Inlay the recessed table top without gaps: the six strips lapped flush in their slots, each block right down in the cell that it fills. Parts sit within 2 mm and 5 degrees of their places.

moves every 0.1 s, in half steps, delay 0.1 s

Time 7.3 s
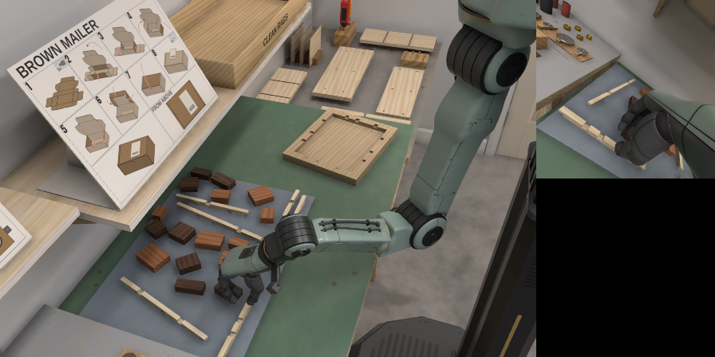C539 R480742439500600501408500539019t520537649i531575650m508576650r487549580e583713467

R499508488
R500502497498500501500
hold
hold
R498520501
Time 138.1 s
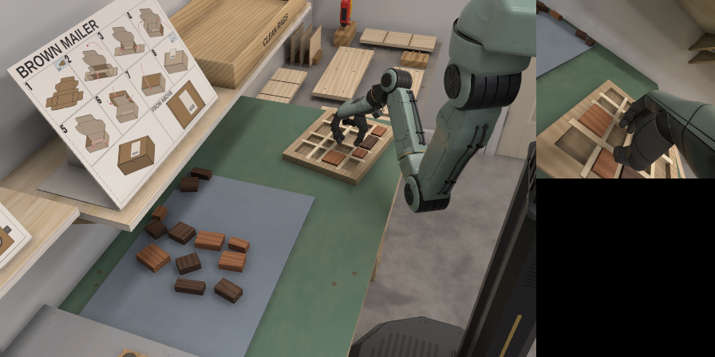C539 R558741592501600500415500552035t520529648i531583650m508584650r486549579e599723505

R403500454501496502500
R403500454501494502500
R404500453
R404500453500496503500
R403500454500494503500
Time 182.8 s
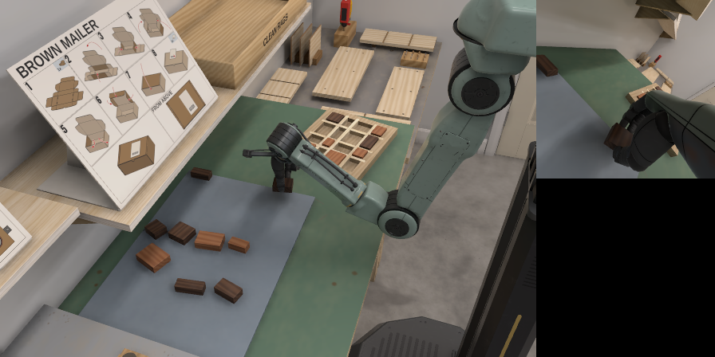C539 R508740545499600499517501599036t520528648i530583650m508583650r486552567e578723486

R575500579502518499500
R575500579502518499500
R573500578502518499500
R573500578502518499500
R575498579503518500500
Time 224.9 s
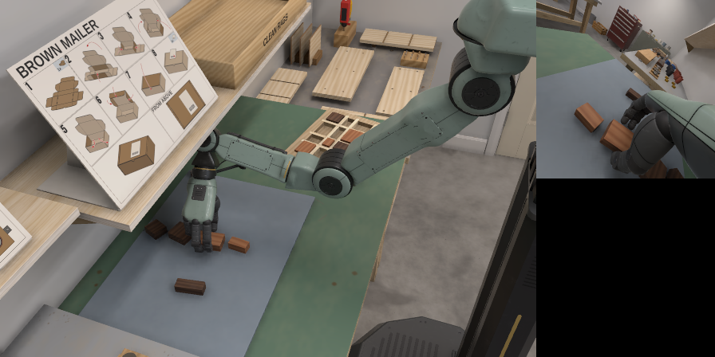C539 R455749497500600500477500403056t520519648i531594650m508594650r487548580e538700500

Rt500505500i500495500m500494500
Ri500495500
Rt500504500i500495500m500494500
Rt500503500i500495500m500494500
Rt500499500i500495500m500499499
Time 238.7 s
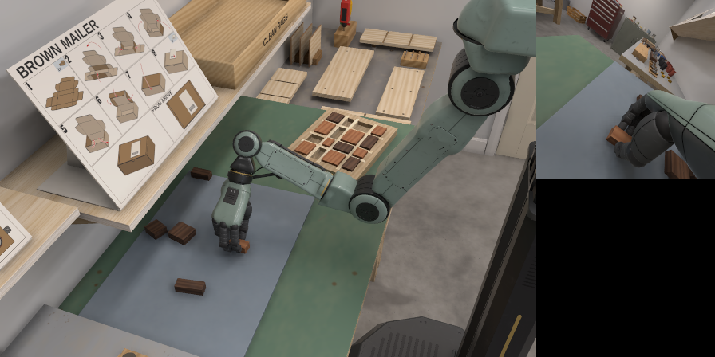C539 R475749492500600500457500410021t520536648i530576650m509576650r487549575e560716493

Rr500501497
R500498500
R500488500r500501497
R501476502
R505464506500502500500r500501497
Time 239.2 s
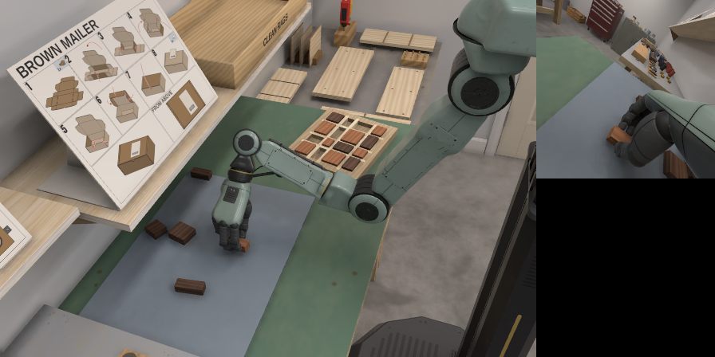C539 R475748492500600500457500410021t520536648i530576650m509576650r487550570e560716493

R512460516500506500500
R524472537500514500500
R538486559500520500500
R548496576499524498500
R553500583499528498500
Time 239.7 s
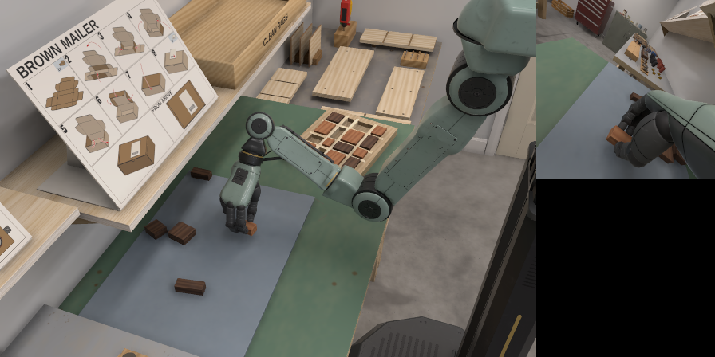C539 R481740502499600500446499416021t520536648i530576650m509576650r487551568e563717495

R555500586500530500500
R556500588502530499500
R556500588502530499500
R556502588502530499500
R556502588502530499500
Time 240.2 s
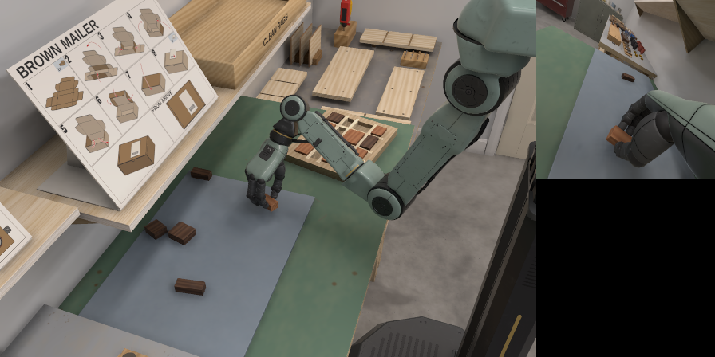C539 R497740526499600499425498434021t520536648i530576650m509576650r487551568e575720500

R556500588500530497500
R556500588500530497500
R554500589502530499500
R556502588502530499500
R556500588502530499500
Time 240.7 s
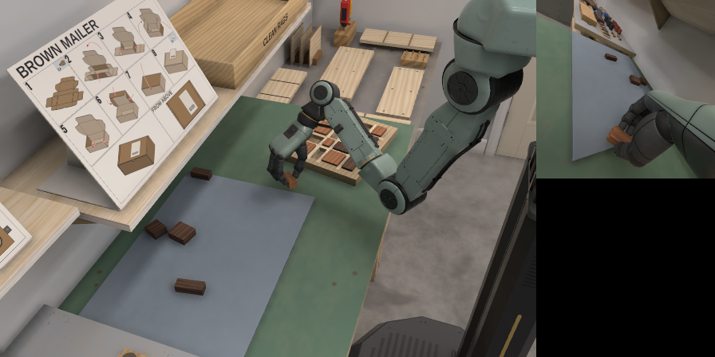C539 R513740550499600499409498459021t520536648i530576650m509576650r487551568e582721505

R556500588502530499500
R554500589502530499500
R554500589502530499500
R554500589502530499500
R556500588502530499500
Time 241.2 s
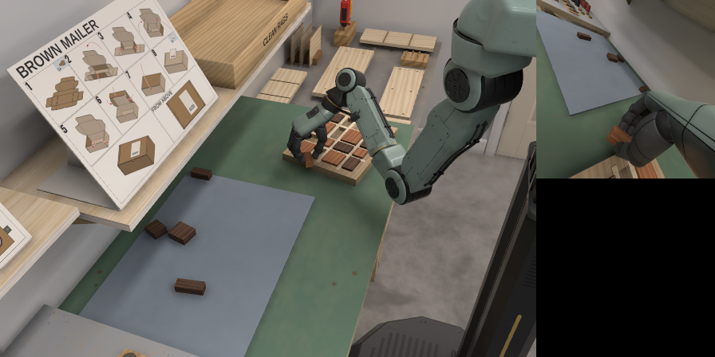C539 R528740575499600498401498486021t520536648i530576650m509576650r487551568e588719512

R556500588502530499500
R556500588502530499500
R554500589502532499500
R554500589502530499500
R554498589502530499500
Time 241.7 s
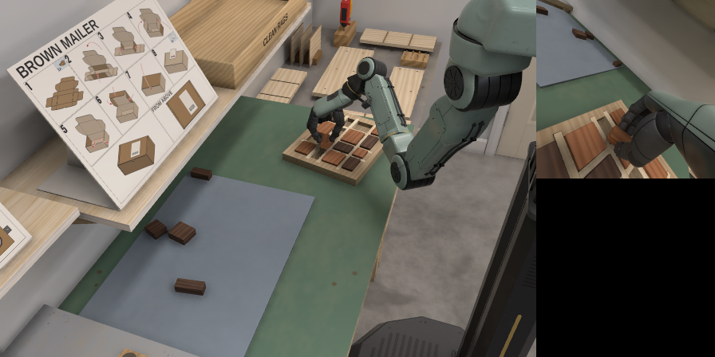C539 R544741599498600498401499515021t520536648i530576650m509576650r487551568e592716521

R556498588503530498500
R556500588503530498500i499488496m498486493r500501500
R551500584502530499500
R548500576502528499500
R540500565503522500500
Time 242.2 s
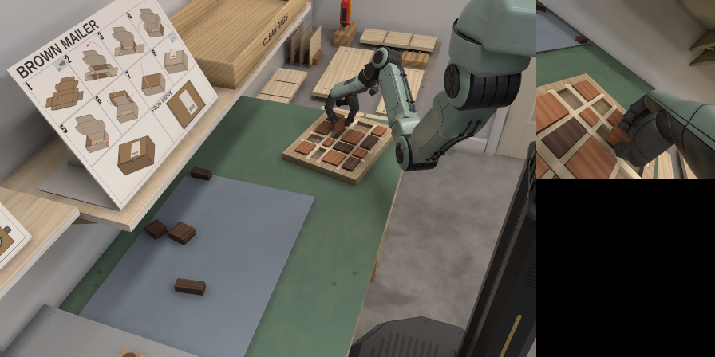C539 R559741622499600499409500542021t520536648i531576650m507575649r487551568e597710532

R532502551503518500500
R521506536502512499500m500487495
R512510523502508499500
R504506509
hold
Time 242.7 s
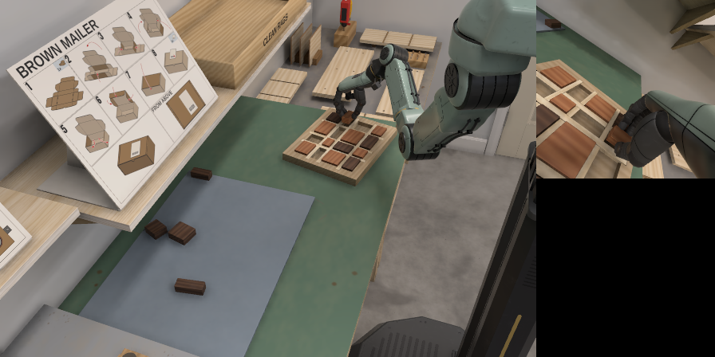C539 R566742633499600499416499554021t520536648i531576650m508576650r487552568e599706538

R500500500502500499500
hold
hold
R497508500
R497516500502500499500
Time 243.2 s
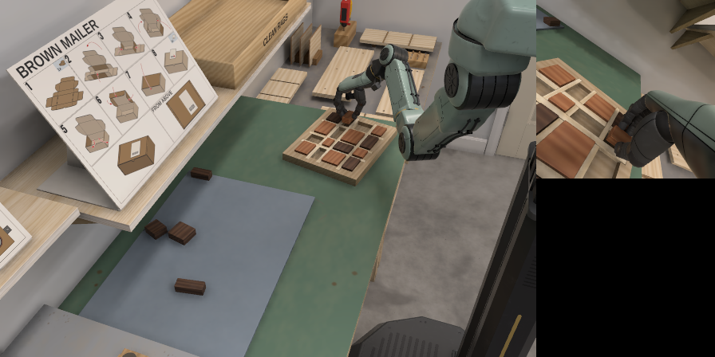C539 R566742633499600500416499554021t520536648i531576650m508576650r487552568e599706538

R499514498
R500506497
R499502498
R497502500
R498502501
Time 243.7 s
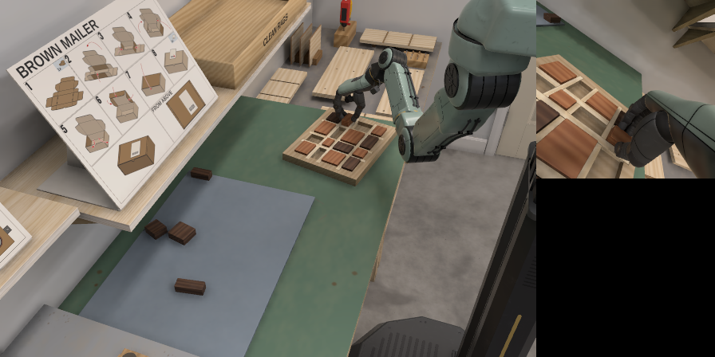C539 R566745633499600501416499554021t520536648i531576650m508576650r487552568e599707537

R502502503
R504500502
R503500500
R502502499
R499502498
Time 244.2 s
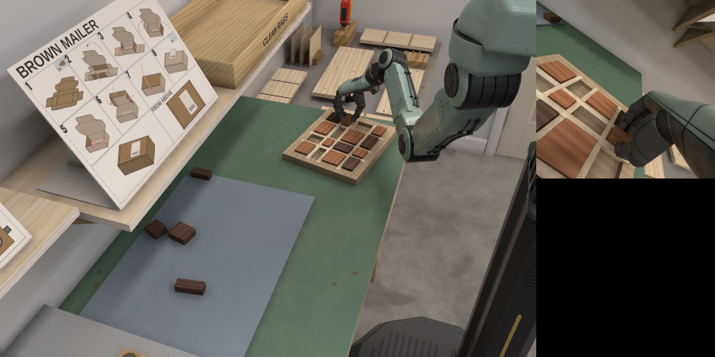C539 R566745633499600501416499554021t520536648i531576650m508576650r487552568e599707537

R499502498
R500502500
R500502500
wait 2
Rt500513496i499494498m500493497
Rt501500500i500499500m500499500
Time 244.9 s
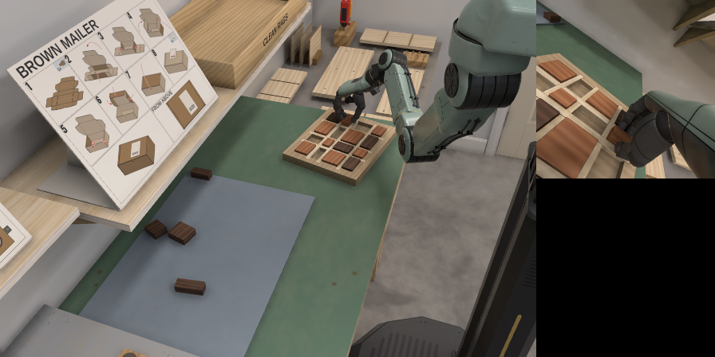C539 R566746633500600501416499554021t520536648i531576650m508576650r487552568e599707537

Rt500499500i500501500m500501500
hold
Rt500501500i500501500m500501500
Rt500500499i500501500m500501500
Rt500497500i500504500m500504500
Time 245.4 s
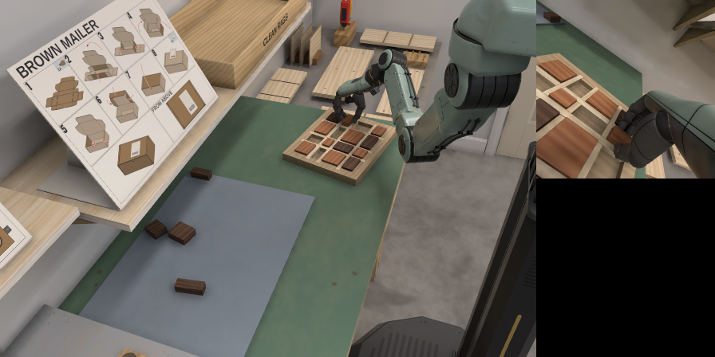C539 R566746633500600501416499554025t520533649i531578650m508578650r487552568e599707537

Ri500503500
Rm500503500r500499502
Rr500499503
R499494498t500498500i500502500m500502500r500498505
R498484497m500502500r500499506
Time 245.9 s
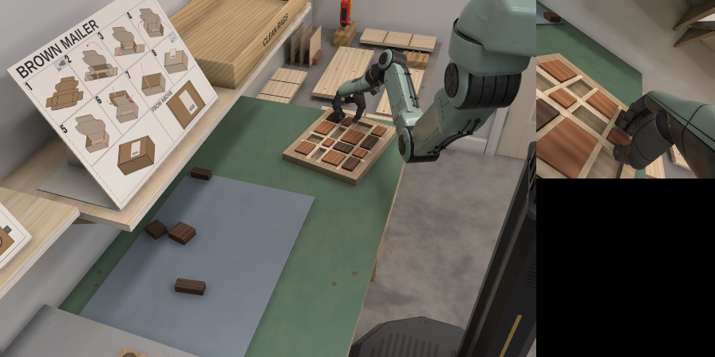C539 R566746633500600501416499554032t520530648i531581650m508582650r487551570e599707537

R489478485499496498500t499499500i500502500r500499506
R478480469499490498500r500499505
R468488452500484500500r500499504
R458494439500480500500
R450498428498478501500
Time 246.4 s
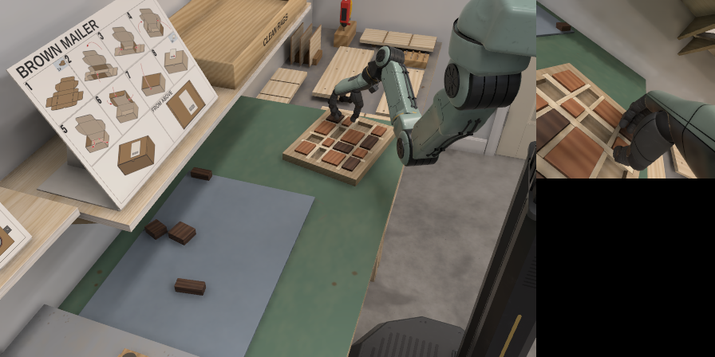C539 R562742627500600501412500548035t519529648i531584650m508584650r487548578e598709534

R446500418498476501500
R442502413498472501500
R440500413497470500500
R438500411497472500500
R438500411498472501500
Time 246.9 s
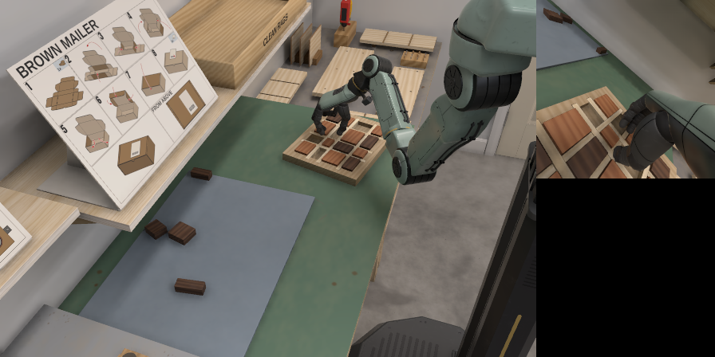C539 R546741605500600501403500525035t519529648i531584650m508584650r487548579e593715523

R440502410498472501500
R440500413498472501500
R440500413498472501500
R440500413497472500500
R440500413498472501500
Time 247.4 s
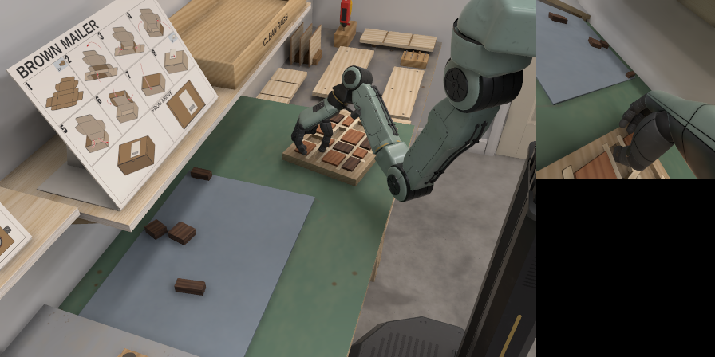C539 R530741580500600501400500499035t519529648i531584650m508584650r487548579e589719512

R441500412498472501500
R441500412498472501500
R440500413498472501500
R438500411498472501500
R440500413498472501500
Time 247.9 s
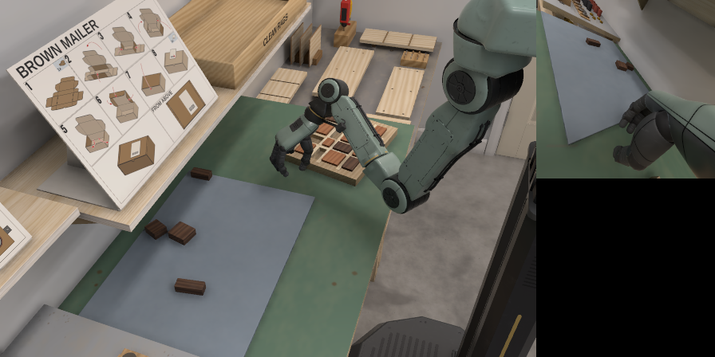C539 R513741556500600501404500472035t519529648i531584650m508584650r487548579e584721505

R440500413498472501500
R440500413498472501500
R440500413498472501500
R440498413498472501500
R440498413498472501500
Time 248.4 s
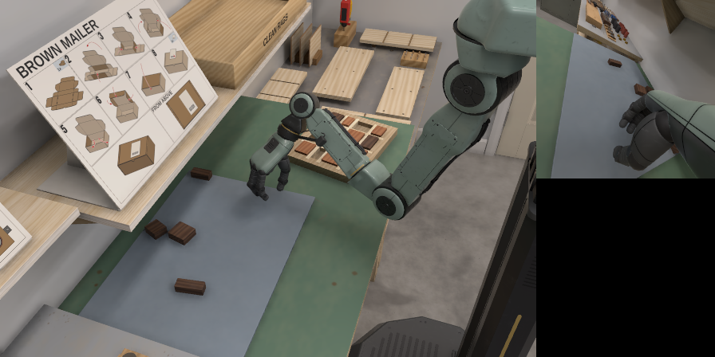C539 R496741532500600501415501448035t519529648i531584650m508584650r487548579e577721500

R440500413498472501500
R438500414498472501500
R438500411498472501500
R438498411498472501500
R440500413498474501500
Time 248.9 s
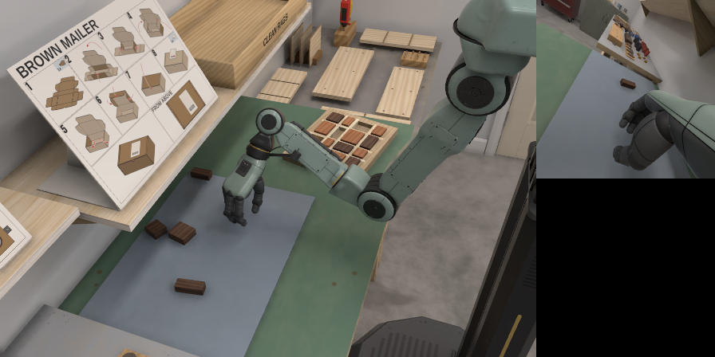C539 R480741507501600501432501427035t519529648i531584650m508584650r487548579e566718496

R438500414498474501500
R438498414498472501500
R437498412498472504500
R438498411498472504500
R441498415498474501500
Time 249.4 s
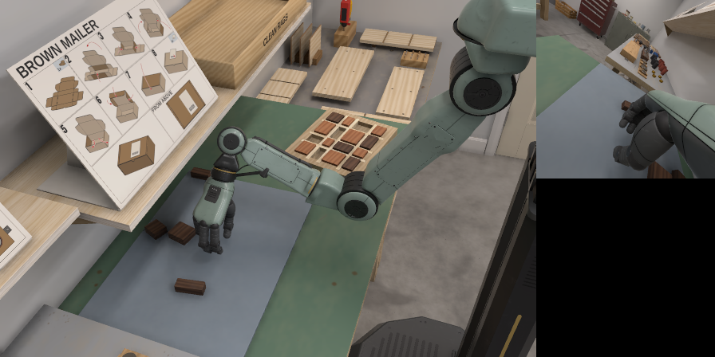C539 R463742483500600500454501411035t519529648i531584650m508584650r487548579e551711491

R441498419498476501500
R448500429498478501500
R458500442500482503500
R470504458500486503500
R480508472498490501500
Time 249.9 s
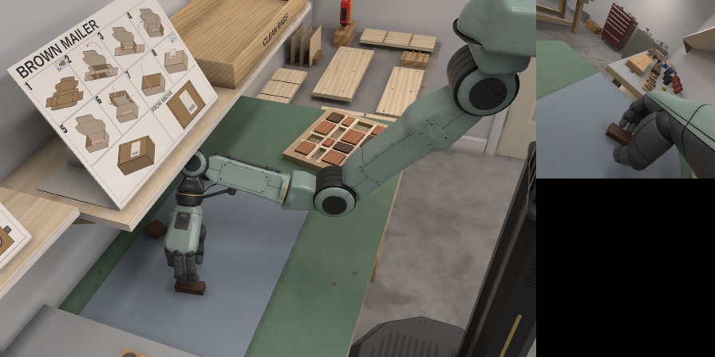C539 R449742462501600500475500403035t519529648i531584650m508584650r487548579e535701484

R487506485
R494502495
hold
hold
R501516502501500502500
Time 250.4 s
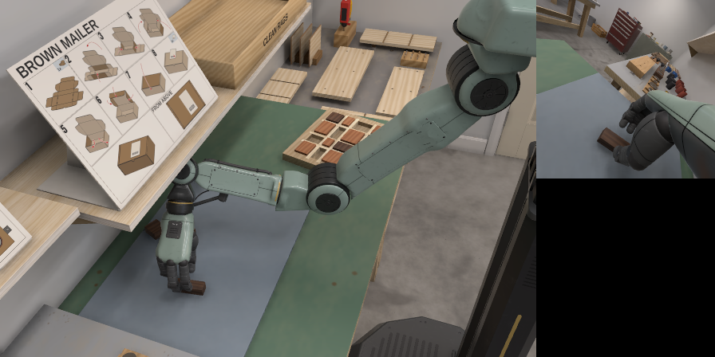C539 R446743458500600500480500402035t519529648i531584650m508584650r487548579e531698482

R500532500
R502532499
R500520500
R500510500
hold
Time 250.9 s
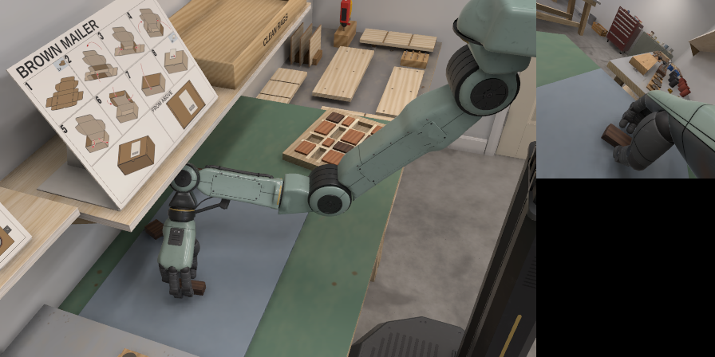C539 R446749458500600500480500402035t519529648i531584650m508584650r487548579e532699482

hold
Rt500501500i500499500m500498500
Rt500505500i500496500m500495500
Ri500496500m500495500
Rt500504500i500496500m500495500
Rt500504500i500496500m500495500
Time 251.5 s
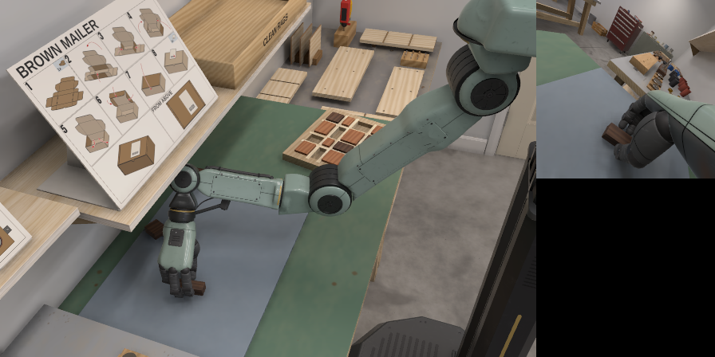C539 R446749458500600500480500402027t519533649i531580650m508579650r487548579e532699482

Rt500501500i500496500m500498500
Rt500499500i500495500m500500499
Rt501510498i499496499m500494498r500500499
Rt502521494i498493497m499490496r500500497
Rt503529490i498489496m499486495r500500496
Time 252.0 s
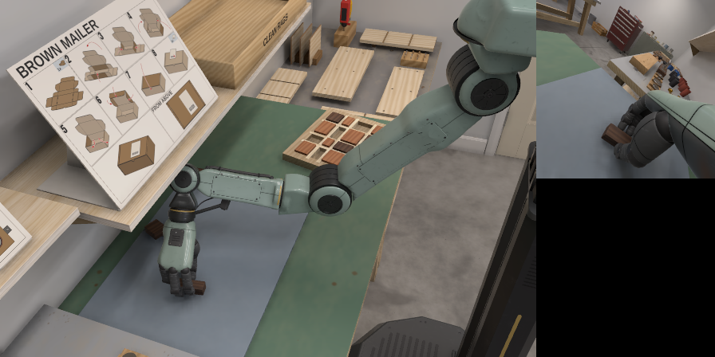C539 R446749458500600500480500402023t520534649i531576650m508576650r487548579e532699482

Rr500500496
Ri499487496r500500497
Rt502526491m499486494r500500497
Ri498487496r500501497
hold
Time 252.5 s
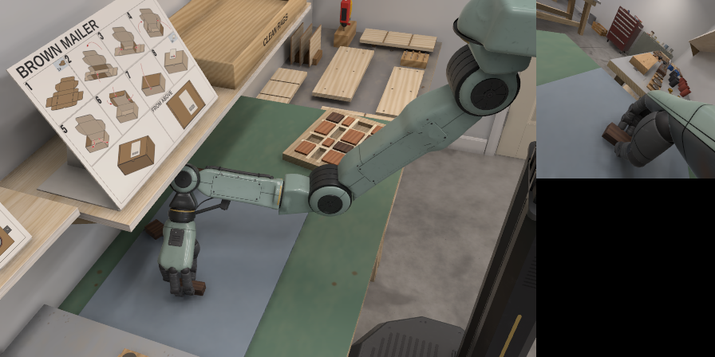C539 R446749458500600500480500402021t520536648i531577650m508576650r487548573e532699482

R500498500r500501497
R500488500
R501476502500502500500r500501497
R506464508
R513460518500506500500
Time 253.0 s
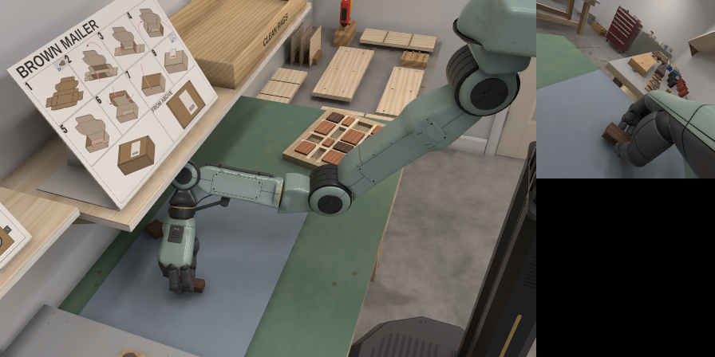C539 R446746458500600500479500402021t520536648i530577650m508576650r487550568e532699482

R525470538500514500500r500501499
R541486560499520498500
R552496576499526498500
R557500585500528500500
R559502588500530500500
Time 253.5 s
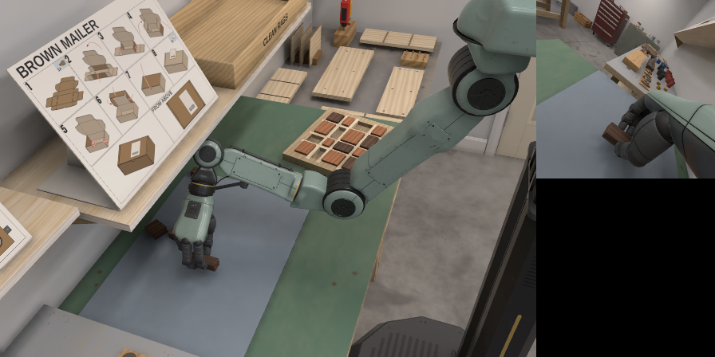C539 R456740473499600500462499408021t520536648i530577650m508576650r487551567e542706487

R560502587500530497500
R560502587500530497500
R559502588500530497500
R559502588500530497500
R560500587502530499500
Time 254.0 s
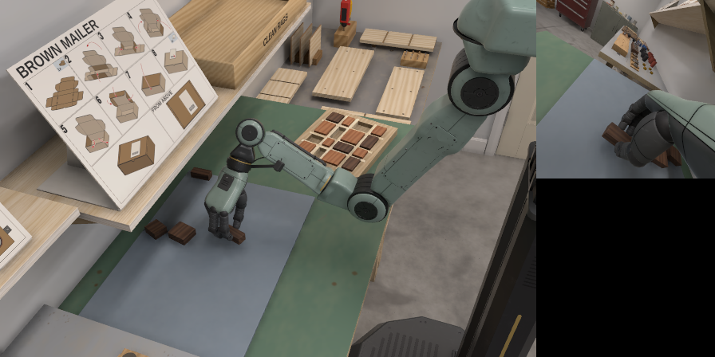C539 R472740497499600499437499422021t520536648i530577650m508576650r487551567e560716493

R560500587502530499500
R559502588502530499500t501526491
R559502588502530499500
R559502588500530497500
R559500588500530497500
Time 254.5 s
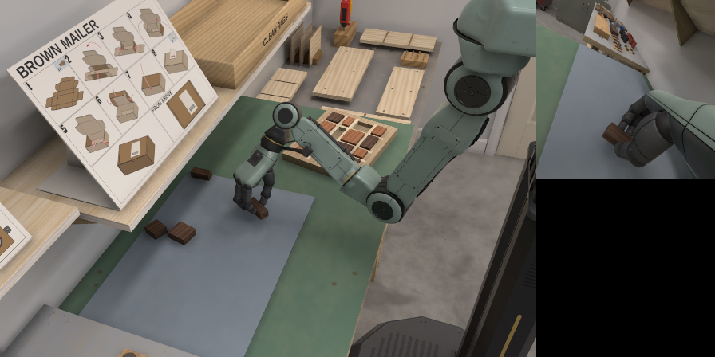C539 R489740521499600500418499443021t519536648i530577650m508576650r487551567e573720497

R559500588502530499500
R559502588502530499500
R559500588502530499500
R559500588502530499500
R559502588502530499500
